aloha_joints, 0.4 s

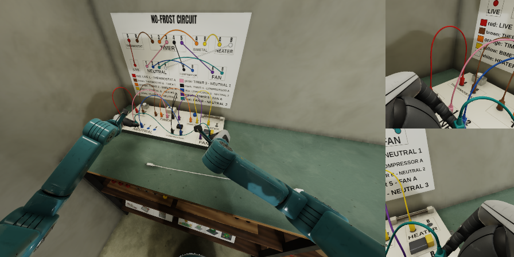R joints 48 13 -60 111 -11 -98 125, 541 -29 125, 58 44 -69, 62 -79 1, 1, tips 15 36 125, 16 58 126, 6 45 64. L joints 27 36 -12 109 11 -69 94, 602 333 125, 61 -39 -69, -55 -83 -2, 0, tips 15 -37 124, 16 -59 125, 7 -45 63. Torso joints 321. Base. Camera 147 8 525, 74 7 -66, 10 -100 0
[0.465, 0.630, -0.217, 1.906, 0.191, -1.203, 1.648, 0.00, 0.015, -0.037, 0.124, 0.016, -0.059, 0.125, 0.007, -0.045, 0.063, 0.831, 0.229, -1.051, 1.946, -0.190, -1.715, 2.175, 0.01, 0.015, 0.036, 0.125, 0.016, 0.058, 0.126, 0.006, 0.045, 0.064, 0.321, 0.000, 0.000, 0.000]

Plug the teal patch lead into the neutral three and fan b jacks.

[0.565, 0.413, -0.310, 1.781, -0.211, -1.398, 1.864, 0.00, 0.017, -0.049, 0.120, 0.018, -0.047, 0.121, 0.007, -0.045, 0.063, 0.844, 0.226, -1.056, 1.846, -0.187, -1.646, 2.209, 0.00, 0.016, 0.044, 0.122, 0.017, 0.050, 0.123, 0.006, 0.045, 0.063, 0.322, 0.000, 0.000, 0.000]
